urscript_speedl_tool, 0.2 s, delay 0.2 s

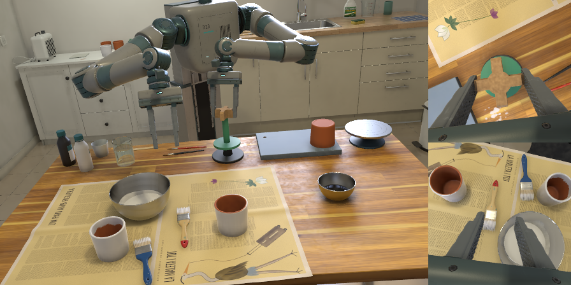R -188 481 1034, 5 88 -46, -99 0 -10, 52. L -8 544 1399, -9 95 -30, -96 0 28, 74. Base. Camera 731, -4 43 90, 100 9 0

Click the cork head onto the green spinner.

speedl(in_tool([0.000, 0.000, 0.000, 0.00, 0.00, 0.00]), a=5) # right
rq_move(151) # right
speedl(in_tool([-0.010, -0.002, 0.031, 0.00, 0.00, 0.00]), a=5) # left
rq_move(127) # left
set_base([0.000, 0.000, 0.00])
